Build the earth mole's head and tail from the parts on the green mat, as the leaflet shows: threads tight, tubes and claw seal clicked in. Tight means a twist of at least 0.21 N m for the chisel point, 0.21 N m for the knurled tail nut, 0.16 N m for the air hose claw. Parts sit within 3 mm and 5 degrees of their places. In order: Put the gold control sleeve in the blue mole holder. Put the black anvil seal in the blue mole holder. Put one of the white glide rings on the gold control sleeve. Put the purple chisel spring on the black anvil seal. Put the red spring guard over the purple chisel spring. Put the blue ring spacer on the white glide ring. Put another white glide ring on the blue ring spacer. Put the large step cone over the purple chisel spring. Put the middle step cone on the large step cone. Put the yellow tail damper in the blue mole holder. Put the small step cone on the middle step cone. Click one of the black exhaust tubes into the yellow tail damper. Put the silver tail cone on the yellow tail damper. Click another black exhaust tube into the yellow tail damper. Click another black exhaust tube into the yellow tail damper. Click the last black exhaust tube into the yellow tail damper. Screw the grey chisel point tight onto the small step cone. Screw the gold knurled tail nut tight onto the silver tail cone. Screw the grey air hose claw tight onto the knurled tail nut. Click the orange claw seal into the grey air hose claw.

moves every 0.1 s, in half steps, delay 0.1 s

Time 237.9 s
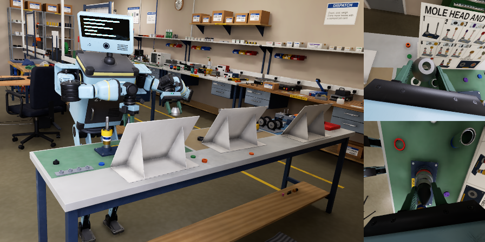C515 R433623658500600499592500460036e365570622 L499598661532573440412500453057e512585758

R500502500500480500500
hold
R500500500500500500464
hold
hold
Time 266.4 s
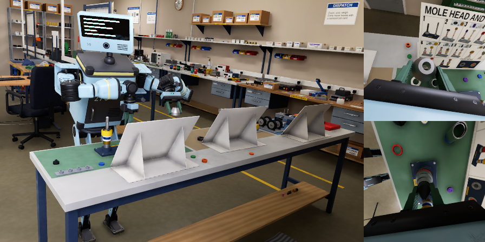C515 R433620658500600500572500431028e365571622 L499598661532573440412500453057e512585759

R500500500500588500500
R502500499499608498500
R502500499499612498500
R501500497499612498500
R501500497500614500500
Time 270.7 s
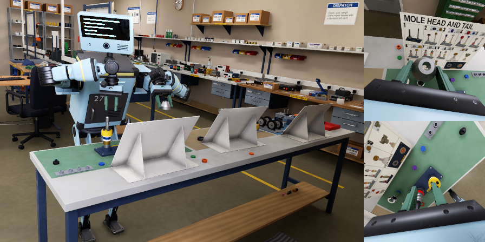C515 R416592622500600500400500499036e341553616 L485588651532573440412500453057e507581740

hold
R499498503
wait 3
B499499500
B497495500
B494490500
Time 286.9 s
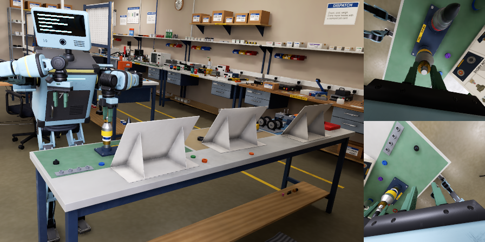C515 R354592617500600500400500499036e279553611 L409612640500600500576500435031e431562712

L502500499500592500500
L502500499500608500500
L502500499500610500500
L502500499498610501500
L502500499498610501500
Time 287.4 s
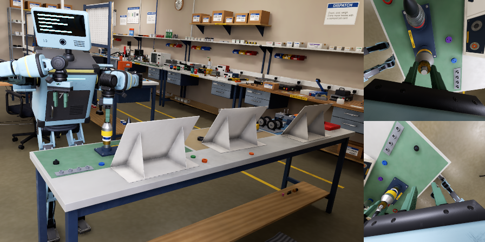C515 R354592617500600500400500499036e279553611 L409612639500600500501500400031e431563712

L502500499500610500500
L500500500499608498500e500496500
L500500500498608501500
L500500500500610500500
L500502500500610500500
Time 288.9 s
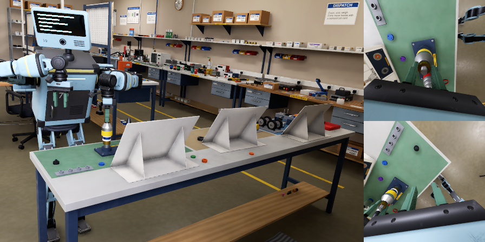C515 R354591617500600500400500499036e279553611 L408612639500600500485500599031e431563712

L501502502500610500500
L503502501500610500500
L503502501500610500500
L503502501500610500500
L503502501500608500500
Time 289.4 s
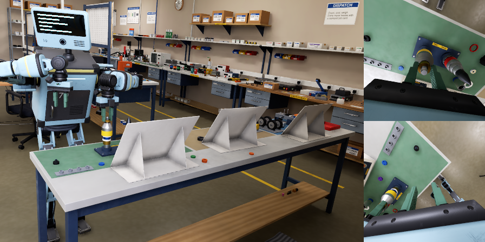C515 R354592617500600500400500499036e279553611 L408612640500600500584500555031e431564712

L503502501500608500500
L503502501500602500500
L502502499500564500500
L502502499500522500500
L500502500500504500500
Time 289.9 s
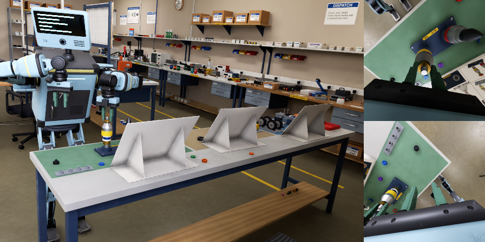C515 R354592617500600500400500499036e279553611 L408612640500600500598500480031e432565712

hold
L500502500500500500510
L500502500500500500508
hold
L500500500
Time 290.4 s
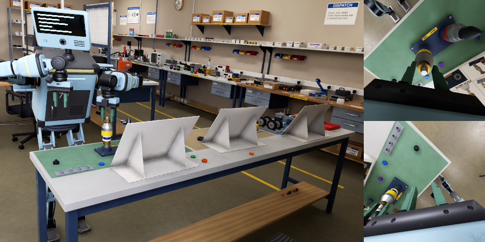C515 R354592617500600500400500499036e279553611 L409612640500600500598500478039e432565712

L500500500500492500500
L500500500500454500500
L500500500500414500500e499492498
L500500500500396500500
L500498500500390500500
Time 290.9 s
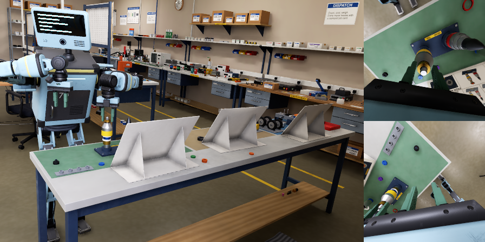C515 R354592617500600500400500499036e279553611 L409612640500600500599500512039e432564712

L500498500500390500500
L499498498500392500500
L499500498500392500500
L500500500500392500500
L500500500500392500500
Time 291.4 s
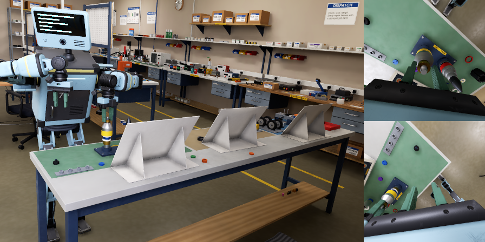C515 R354592617500600500400500499036e279553611 L408612639500600500541500591039e431564712

L500500500500392500500
L500500500500392500500
L500500500500390500500
L500500500500392500500
L500500500500392500500
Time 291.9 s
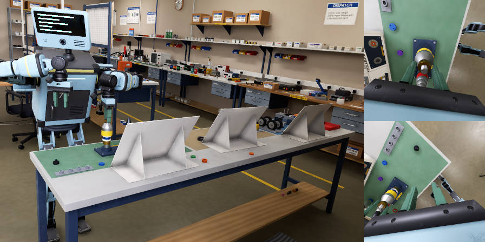C515 R354592617500600500400500499036e279553611 L409612639500600500442500582039e431564712

L500500500500390500500
L499500498500392500500e501492502
L499500498500392500500
L500498500500392500500
L500498500500390500500
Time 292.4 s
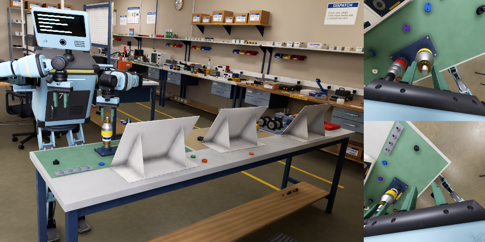C515 R354592617500600500400500499036e279553611 L408612639500600500401500483039e431563712

L500500500500390500500
L500502500500390500500
L500500500502392499500
L500500500502392499500
L500500500500392500500
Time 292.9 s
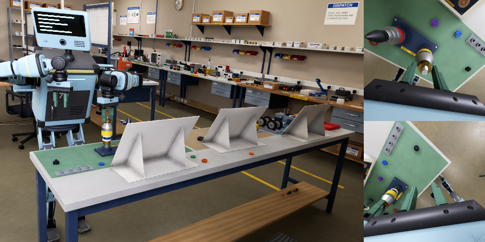C515 R354592617500600500400500499036e279553611 L408612639500600500455500411039e431562712

L500500500500392500500
L500500500500398500500
L500500500500438500500
L500500500500478500500
hold
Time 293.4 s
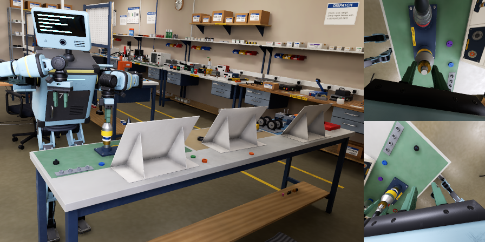C515 R354592617500600500400500499036e279553611 L408612639500600500542500409039e431562712

L500500500500500500461
hold
hold
hold
L500500500500508500500
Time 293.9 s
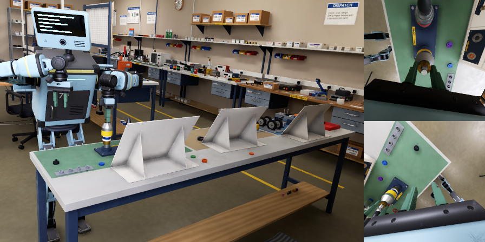C515 R354592617500600500400500499036e279553611 L408612639500600500542500409030e431562712

L500500500500546500500
L500500500500588500500
L500500500500606500500
L500500500500610500500
L500500500500608500500
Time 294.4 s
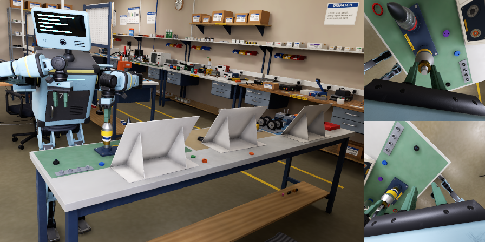C515 R354592617500600500400500499036e279553611 L408612639500600500488500401030e431563712

L500500500500608500500
L500500500500608500500
L500500500500608500500e500494504
L501500502500610500500
L501500502500610500500
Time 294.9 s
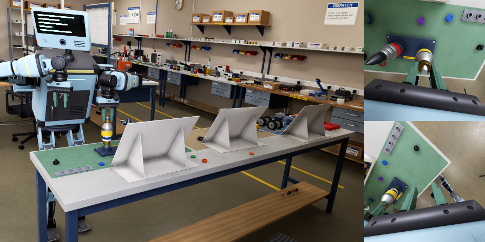C515 R354592617500600500400500499036e279553611 L408612639500600500409500458030e431563712

L501500502500608500500
L501500502500608500500
L501500502500610500500
L501500502500610500500
L501500502500610500500
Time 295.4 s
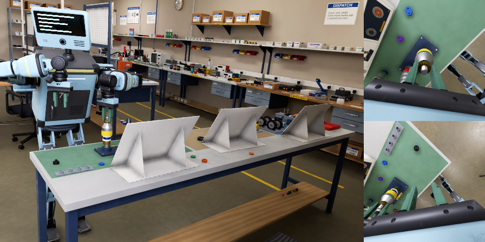C515 R354592617500600500400500499036e279553611 L408612639500600500417500556030e431563712

L503500501500608500500
L503500501500608500500
L503500501500610500500
L503500501500608500500
L503500501500608500500
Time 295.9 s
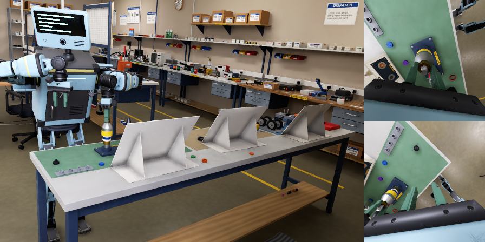C515 R354592617500600500400500499036e279553611 L408612639500600500506500600030e431564712

L502500499500610500500
L502500499500610500500
L502500499500610500500
L502500499500610500500
L502500499500608500500e500494500
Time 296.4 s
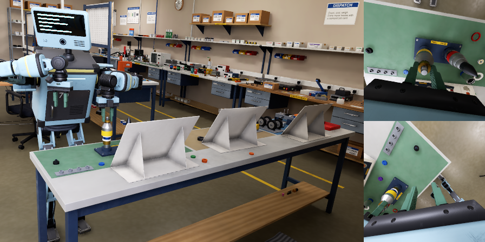C515 R354592617500600500400500499036e279553611 L408612639500600500593500537030e431565712

L502500499500602500500
L502500499500562500500
L502500499500522500500
L502500499500504500500
hold
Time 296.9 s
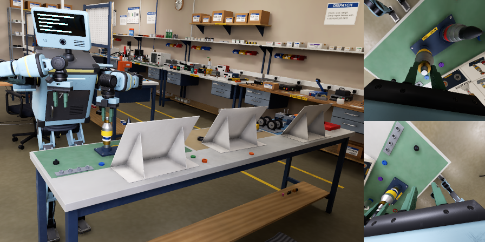C515 R354592617500600500400500499036e279553611 L408612639500600500598500478030e431564712

L502500499500500500510
L502500499500498500509
hold
hold
L497500499500492500500
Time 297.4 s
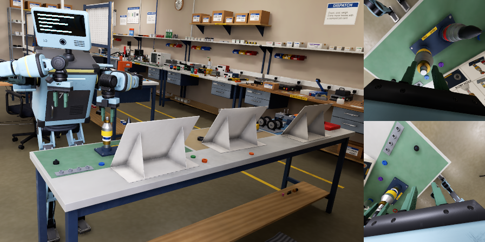C515 R354592617500600500400500499036e279553611 L409612639500600500598500479039e431564712

L497500499500454500500
L500500500500414500500
L500500500500394500500
L500500500500392500500
L500500500500392500500
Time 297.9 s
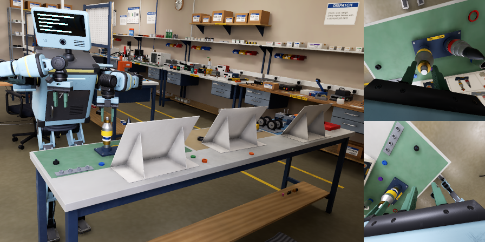C515 R354592617500600500400500499036e279553611 L408612639500600500595500532039e431564712

L500500500500392500500
L500500500500392500500
L500500500500392500500
L500500500500392500500
L500500500500390500500
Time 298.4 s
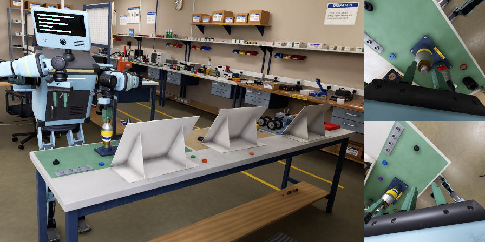C515 R354592617500600500400500499036e279553611 L408612639500600500522500598039e431564712

L500500500500390500500e502492503
L500500500500390500500
L500500500500392500500
L500500500500392500500
L500500500500390500500
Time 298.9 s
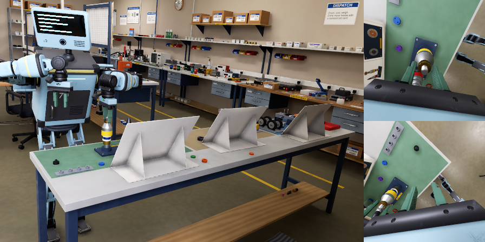C515 R354592617500600500400500499036e279553611 L408612639500600500428500569039e431563712

L500500500500390500500
L500500500500392500500
L500500500500392500500
L500500500502392499500
L500500500502392499500
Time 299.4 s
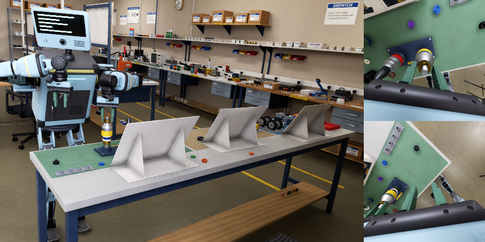C515 R354592617500600500400500499036e279553611 L408612639500600500404500472039e431563712

L500500500500392500500
L500500500500392500500
L500500500500392500500
L500500500500392500500
L500500500500390500500
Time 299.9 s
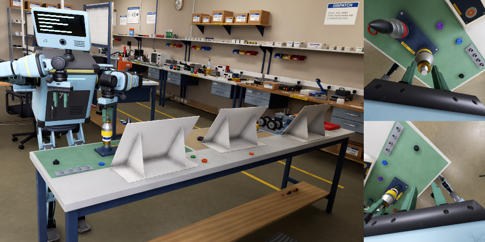C515 R354592617500600500400500499036e279553611 L408612639500600500474500403039e431563712

L500500500500398500500
L500500500502438499500
hold
L500500500500496500500
L500500500500500500461
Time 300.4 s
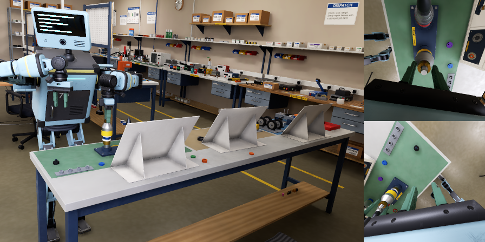C515 R354592617500600500400500499036e279553611 L408612639500600500542500409039e431563712

hold
hold
hold
hold
hold
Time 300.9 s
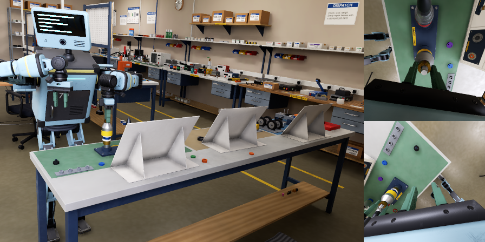C515 R354592617500600500400500499036e279553611 L408612639500600500542500409031e431563712

L500500500498508501500
L500500500498546501500
L500500500500586500500
L500500500500606500500
L500500500500608500500
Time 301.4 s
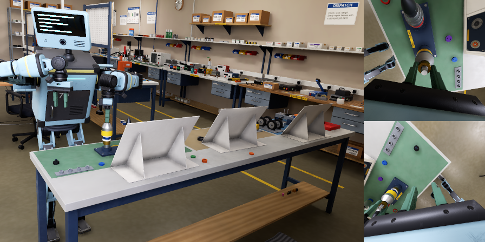C515 R354592617500600500400500499036e279553611 L408612639500600500509500400030e431563712

L500500500500608500500e499494498
L500500500500610500500
L500500500500610500500
L500500500500610500500
L500500500498608501500
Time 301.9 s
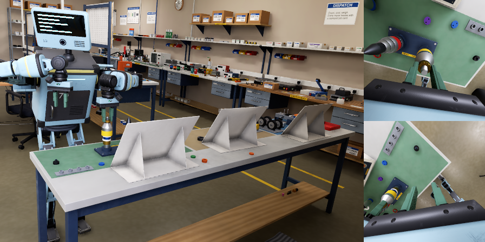C515 R354592617500600500400500499036e279553611 L408612639500600500420500441030e431563712

L500500500498610501500
L501500502500610500500
L501500502500608500500
L501500502500610500500
L501500502500610500500
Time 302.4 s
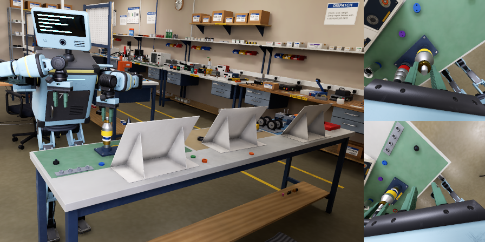C515 R354592617500600500400500499036e279553611 L408612639500600500408500538030e431564712

L501500502500608500500
L503500501500608500500e500494500
L503500501500608500500
L503500501500608500500
L503500501500610500500
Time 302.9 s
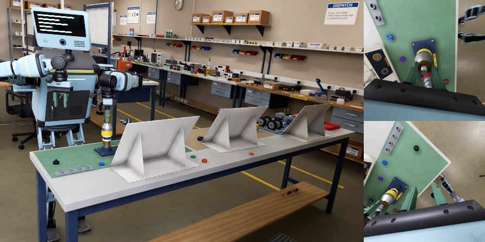C515 R354592617500600500400500499036e279553611 L408613639500600500495500600030e431564712

L502500499500610500500
L502500499500608500500
L502500499500610500500
L502500499500608500500
L502500499500610500500
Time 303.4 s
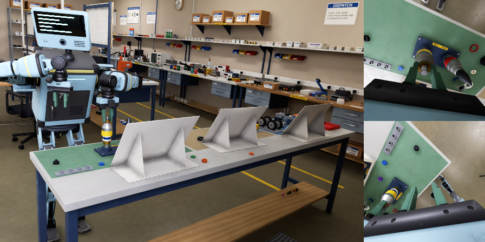C515 R354592617500600500400500499036e279553611 L408613639500600500577500563030e431564712

L502500499500608500500
L502500499498600501500
L502500499498564501500
L502500499500522500500
hold
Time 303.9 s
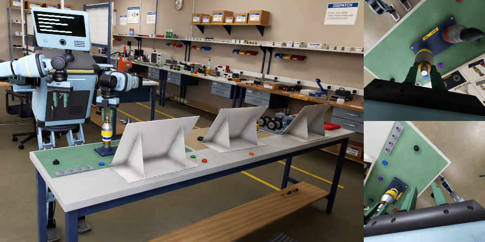C515 R354592617500600500400500499036e279553611 L408613639500600500598500480030e431565712

hold
L502500499500500500510
L502500499500500500509
hold
hold
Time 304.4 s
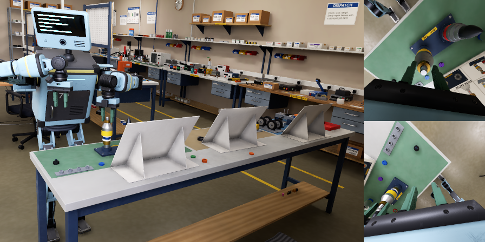C515 R354592617500600500400500499036e279553611 L409613639500600500598500478039e431565712

L498500501500474500500
L498500501500430500500e501492502
L500500500500400500500
L500500500500394500500
L500500500500390500500
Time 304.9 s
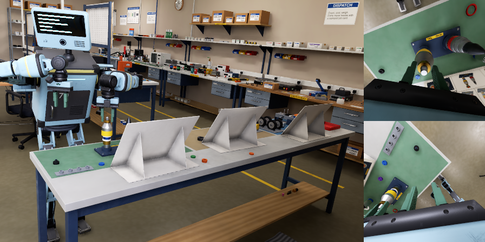C515 R354592617500600500400500499036e279553611 L408613639500600500598500522039e431564712

L500500500500390500500
L500500500500392500500
L500500500500392500500
L500500500500390500500
L500500500500390500500
